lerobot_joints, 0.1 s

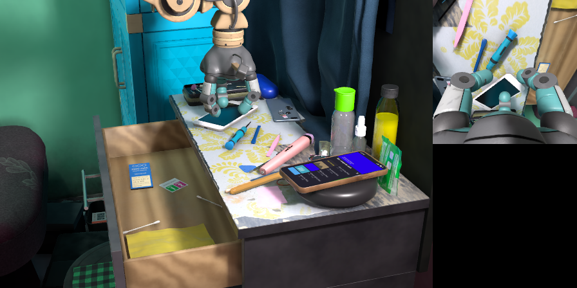R joints -51 68 118 -2 92 -153, 494 560 817, 0 -5 -100, -92 -40 2, 45, tips 0 -33 120, 28 16 120, -29 17 120. Torso joints 62. Camera 1159 -273 1224, -58 70 -42, 77 63 -3
{"j1.pos": -50.8, "j2.pos": 68.2, "j3.pos": 118.1, "j4.pos": -1.6, "j5.pos": 92.1, "j6.pos": -152.7, "grip.pos": 34, "thumb_x.pos": 0.0, "thumb_y.pos": -32.8, "thumb_z.pos": 119.9, "index_x.pos": 28.4, "index_y.pos": 16.4, "index_z.pos": 120.1, "middle_x.pos": -28.8, "middle_y.pos": 16.6, "middle_z.pos": 120.1, "t1.pos": 62.1}

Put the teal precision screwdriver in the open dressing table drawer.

{"j1.pos": -48.2, "j2.pos": 67.4, "j3.pos": 118.6, "j4.pos": -0.6, "j5.pos": 90.9, "j6.pos": -151.3, "grip.pos": 27, "thumb_x.pos": 0.0, "thumb_y.pos": -26.8, "thumb_z.pos": 117.9, "index_x.pos": 22.4, "index_y.pos": 12.4, "index_z.pos": 117.1, "middle_x.pos": -22.8, "middle_y.pos": 13.7, "middle_z.pos": 117.1, "t1.pos": 62.1}
